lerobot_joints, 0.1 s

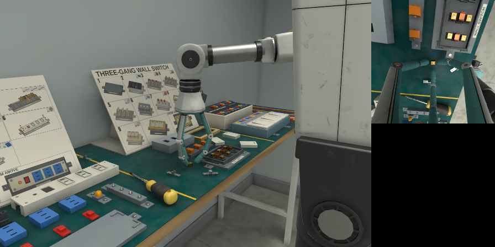R joints 47 64 -59 105 -110 85 60, 437 -298 25, 0 0 -100, -92 39 0, 27, tips 0 -20 200, 17 10 200, -18 10 200. Torso joints 396. Base. Camera -28 354 359, 57 -77 -27, -80 -59 1
{"j1.pos": 46.7, "j2.pos": 63.7, "j3.pos": -59.4, "j4.pos": 105.1, "j5.pos": -110.4, "j6.pos": 85.2, "j7.pos": 59.9, "grip.pos": 16, "thumb_x.pos": 0.0, "thumb_y.pos": -20.2, "thumb_z.pos": 199.6, "index_x.pos": 17.1, "index_y.pos": 10.0, "index_z.pos": 199.7, "middle_x.pos": -17.5, "middle_y.pos": 10.2, "middle_z.pos": 199.9, "t1.pos": 396.3, "forward.pos": 0.0, "left.pos": 0.0, "turn_left.pos": 0.0}

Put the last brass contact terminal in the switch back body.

{"j1.pos": 46.0, "j2.pos": 63.4, "j3.pos": -59.7, "j4.pos": 104.5, "j5.pos": -111.1, "j6.pos": 84.4, "j7.pos": 60.7, "grip.pos": 16, "thumb_x.pos": 0.0, "thumb_y.pos": -20.2, "thumb_z.pos": 199.6, "index_x.pos": 17.5, "index_y.pos": 10.0, "index_z.pos": 199.8, "middle_x.pos": -18.3, "middle_y.pos": 10.9, "middle_z.pos": 200.0, "t1.pos": 396.3, "forward.pos": 0.0, "left.pos": -0.1, "turn_left.pos": 0.0}
